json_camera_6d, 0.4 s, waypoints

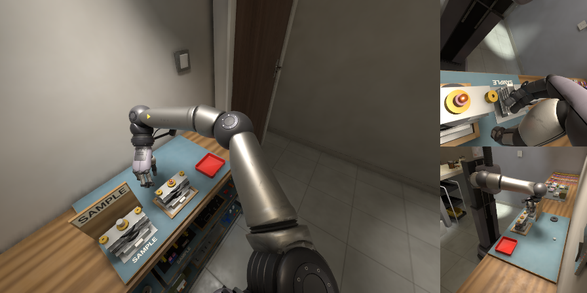R -223 106 525, 1 74 67, -1 67 -74, 29, tips 12 18 104, 20 60 105, 6 60 105, -8 34 55. Base. Camera 583, 0 -74 -67
{"arm": {"position": [-0.223, 0.106, 0.525], "rotation": [1.000, 0.001, -0.009, -0.007, 0.672, -0.741], "gripper": 0.029, "thumb": [0.012, 0.018, 0.104], "index": [0.020, 0.060, 0.105], "middle": [0.006, 0.060, 0.105], "ring": [-0.008, 0.034, 0.055]}, "base": [0.000, 0.000, 0.000]}

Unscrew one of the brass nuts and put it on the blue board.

{"arm": {"position": [-0.208, 0.119, 0.509], "rotation": [0.614, 0.530, -0.585, -0.789, 0.415, -0.453], "gripper": 0.029, "thumb": [0.012, 0.018, 0.104], "index": [0.020, 0.060, 0.105], "middle": [0.006, 0.060, 0.105], "ring": [-0.008, 0.034, 0.055]}, "base": [0.000, 0.000, 0.000]}
